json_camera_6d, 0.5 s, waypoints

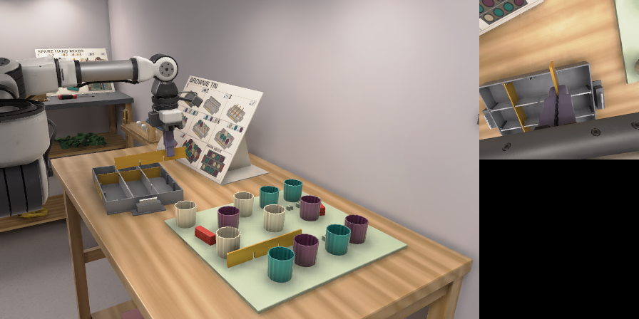R -189 -22 1109, 2 94 34, 45 29 -84, 2. Base. Camera 467, 3 -95 -32
{"arm": {"position": [-0.189, -0.022, 1.109], "rotation": [0.892, -0.171, 0.419, 0.452, 0.294, -0.842], "gripper": 0.002}, "base": [0.000, 0.000, 0.000]}

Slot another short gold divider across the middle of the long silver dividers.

{"arm": {"position": [-0.247, 0.002, 1.160], "rotation": [0.898, -0.170, 0.405, 0.439, 0.298, -0.848], "gripper": 0.000}, "base": [0.000, 0.000, 0.000]}
